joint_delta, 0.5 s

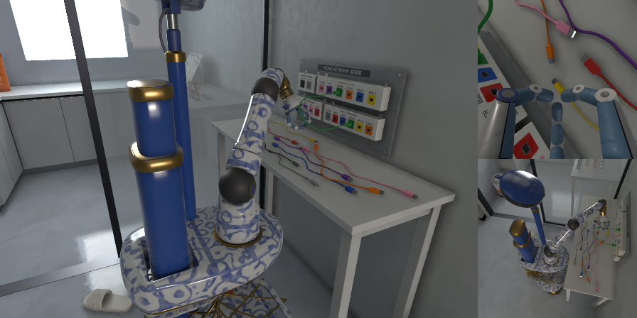R joints -39 39 17 58 -44 98 -48, 513 293 68, 32 -50 -81, -9 83 -55, 13, tips 0 -15 132, 12 8 133, -13 7 132. Torso joints 261. Base. Camera -255 -726 443, 37 84 -39, 91 -41 -1

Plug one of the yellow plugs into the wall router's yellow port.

R485590507383464553302501t500500501i500500500m499501500 B500500500
